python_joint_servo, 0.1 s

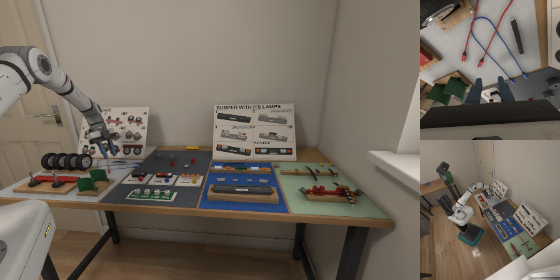R joints -71 57 68 -17 72 137, 318 571 82, 17 -34 -92, 85 53 -3, 32. Torso joints 519. Base. Camera 366 -408 425, 42 85 -32, 89 -46 -4
arm.servo_j([-1.244, 1.003, 1.179, -0.291, 1.251, 2.388])
arm.gripper.move(0.032)
torso.move(0.519)
base.move(0.000, 0.000, 0.000)

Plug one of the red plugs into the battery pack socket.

arm.servo_j([-1.242, 1.079, 1.057, -0.251, 1.423, 2.573])
